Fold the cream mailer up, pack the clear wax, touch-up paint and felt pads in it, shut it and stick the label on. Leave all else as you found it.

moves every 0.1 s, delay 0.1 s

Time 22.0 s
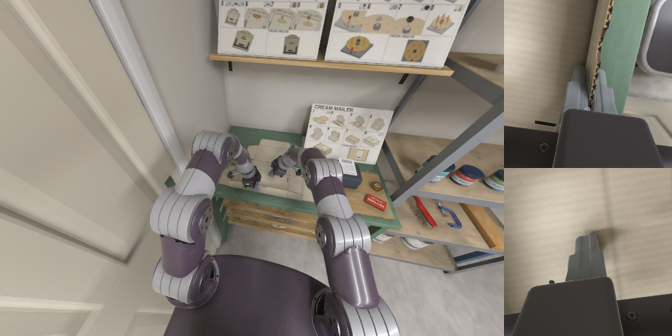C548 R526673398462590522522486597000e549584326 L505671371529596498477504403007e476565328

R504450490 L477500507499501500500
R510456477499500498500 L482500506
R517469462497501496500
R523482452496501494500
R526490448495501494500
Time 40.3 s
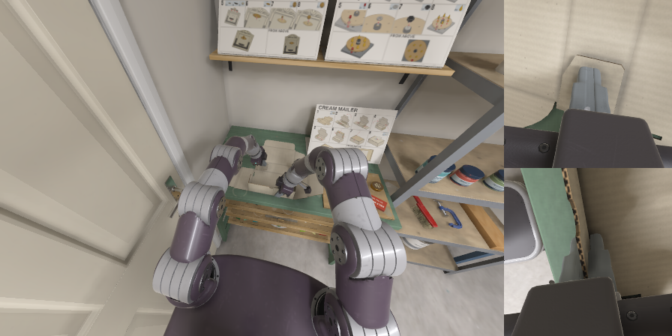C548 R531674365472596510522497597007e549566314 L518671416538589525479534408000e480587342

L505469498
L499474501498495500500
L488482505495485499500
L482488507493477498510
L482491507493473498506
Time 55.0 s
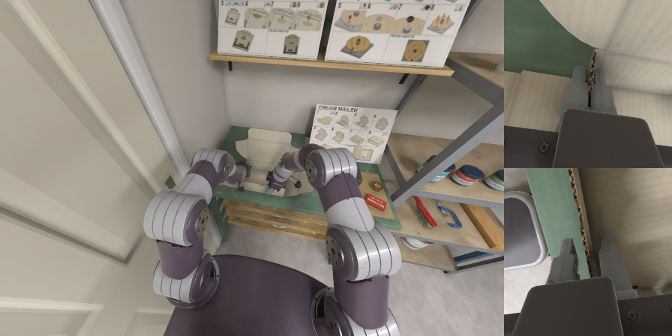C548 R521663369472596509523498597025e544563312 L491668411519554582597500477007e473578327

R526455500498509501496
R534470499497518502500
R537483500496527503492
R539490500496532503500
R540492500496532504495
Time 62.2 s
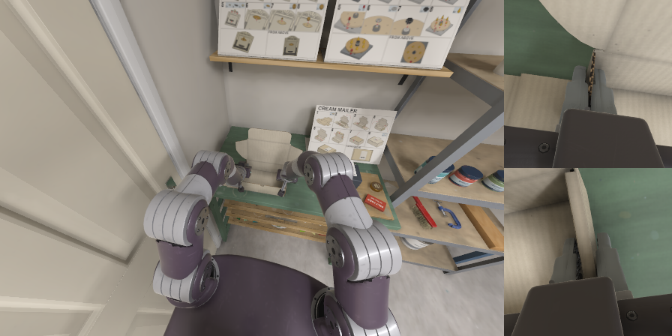C548 R545672388511587549597500478020e544570315 L491668411519553582597500478007e473580327

R500499499500500500490
R499500500500500499492
R499499500500500499493
R499500500500500499493
hold
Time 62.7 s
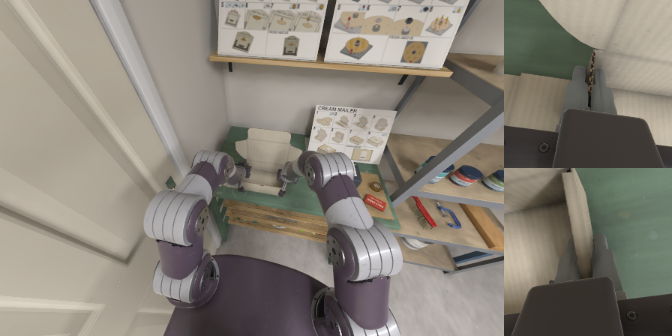C548 R545673388511587549598499478013e544570315 L491668411519553582598500478007e472580327

hold
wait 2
R498505500500501501509
R498511500
R499514500500501501509
R499515500
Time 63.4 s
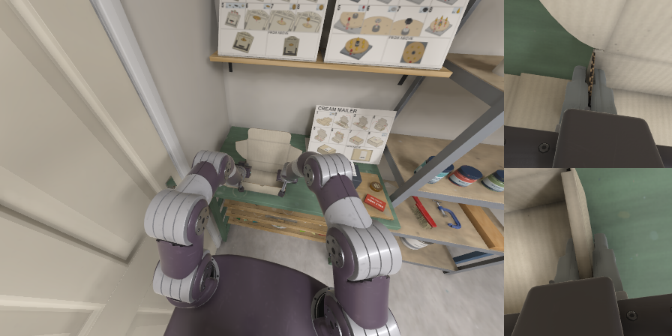C548 R545674389511587549598500478014e544572316 L491668412519553583598500478007e473580328

R499512500500500500509
R499510500
hold
R499508500
hold
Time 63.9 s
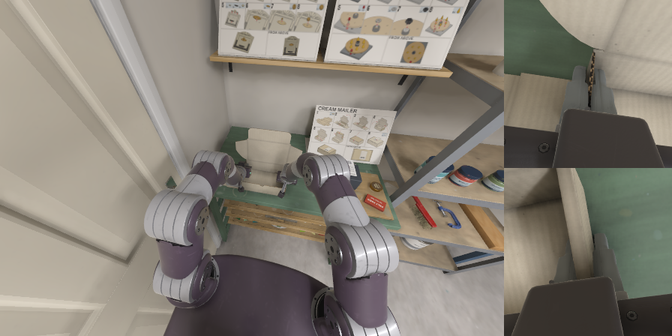C548 R545676389511587548598500478014e544573317 L491668412519553583598500478007e473580327

hold
R499507500501500500490 L501502498500501500519
hold
R499507501502501500493
R499507501502501500493 L500502499
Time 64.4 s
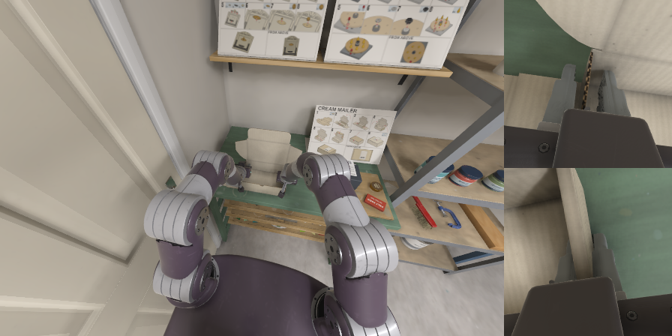C548 R545676388511587547598500478013e543573316 L491669411519554582597500477026e472580327

R499505501502501500493 L500494499501500500504
R499501501 L500480499
R499498501 L500463498501500499490
R500498501 L499450495
R506498500 L493453492495500502493
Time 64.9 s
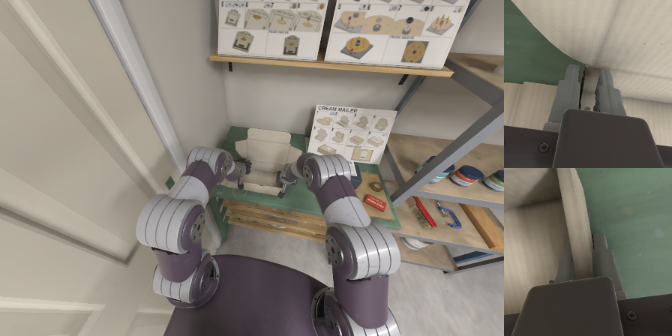C548 R545676388511587548597500478013e543573315 L491655410520553583597500477020e471570321

R517499498 L484468492485499507500
R526499499 L478480493477498509495
R529500499500501500500 L475484493473498509500
R529500498 L472486492473498508494
R528499498 L469490493472498506500
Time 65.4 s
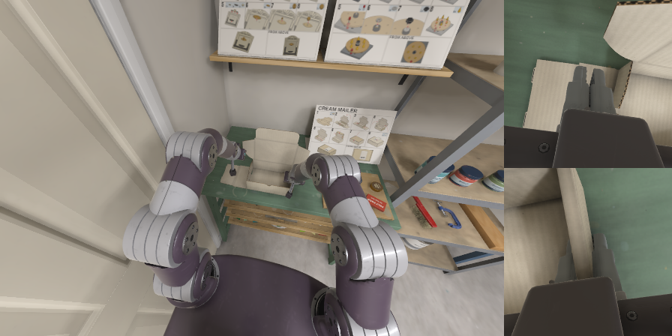C548 R557676387511587548597500477013e550572315 L480644406509582557598505478000e467556317

R522499498502500504500 L467496495473499503500
R512499499503500510500 L469503497474502495500
R505499499504500515500 L478505498481503492500
R502499500504500517500 L490502499491502494500
R502499499504500517500
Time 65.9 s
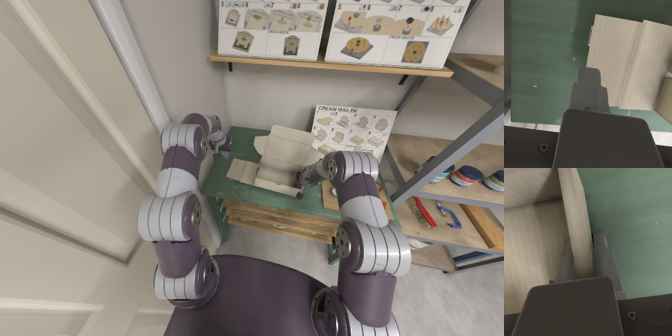C548 R563676387495585552595519477013e561570316 L468644404514596523597491476000e460560328

R503499497504500517500
R502498497504500514500 L507507497497500499500
L519522494491500495500
R499500499499500498500 L524524493490501494500
R499501500497500490500 L518511495
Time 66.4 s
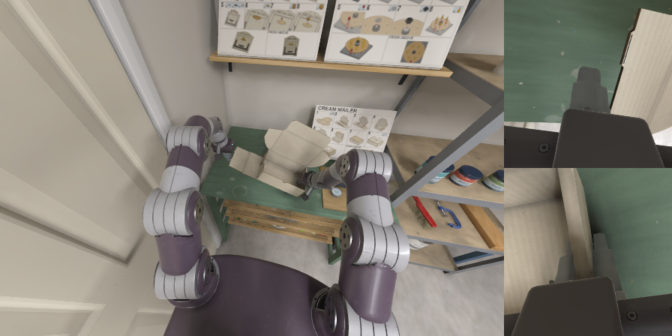C548 R564676387482581555591535478013e566571317 L473651403520597514596484477000e461565332

R497499500497500485500 L511504496
R496499500497500484500 L508512496
R496499501497500483500 L507519497500500499500
R497499501497500483500 L507521498500500498500
R497501500498500487500 L513510496500499497510
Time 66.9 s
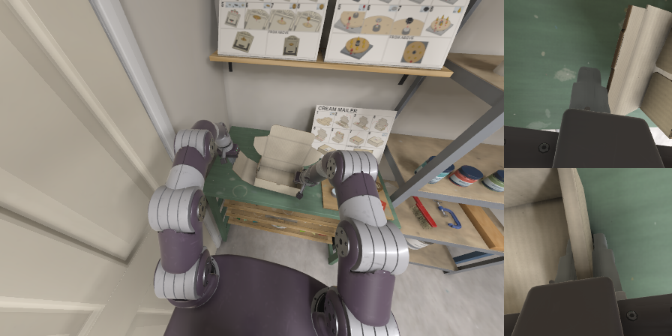C548 R563676387507587549597505477013e556571315 L478658402522597512595482477000e463569334

R499503500 L524490493499499495500
R500504500 L524480493499500495500
L514488496
hold
hold
